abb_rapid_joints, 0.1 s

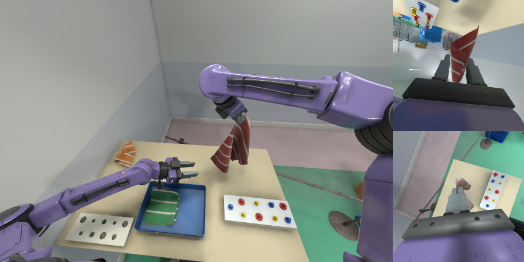R joints 130 18 69 91 -33 -136 -6, 525 -137 1228, 28 -55 -79, -89 -46 0, 2. L joints 36 62 120 128 -91 -29 -16, 432 35 1008, 32 -86 -40, 94 35 -1, 39. Torso joints 816. Base. Head 3 44. Camera 132 5 1536, 72 4 -70, 5 -100 0
T_ROB_R: MoveAbsJ [129.9,18.4,69.0,90.6,-32.7,-136.0,-6.0], vmax, fine, tool0;
T_ROB_R: g_MoveTo 1.8;
T_ROB_L: MoveAbsJ [36.3,61.8,120.1,128.2,-91.0,-28.5,-15.7], vmax, fine, tool0;
T_ROB_L: g_MoveTo 39.4;
Set_torso [816.0];
Set_base [0.0,0.0,0.0];
Set_head [3.1,44.0];

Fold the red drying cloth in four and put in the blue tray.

T_ROB_R: MoveAbsJ [125.8,22.3,75.1,94.5,-39.5,-136.3,-12.0], vmax, fine, tool0;
T_ROB_R: g_MoveTo 0.0;
T_ROB_L: MoveAbsJ [36.6,61.2,120.1,127.3,-87.6,-28.8,-19.1], vmax, fine, tool0;
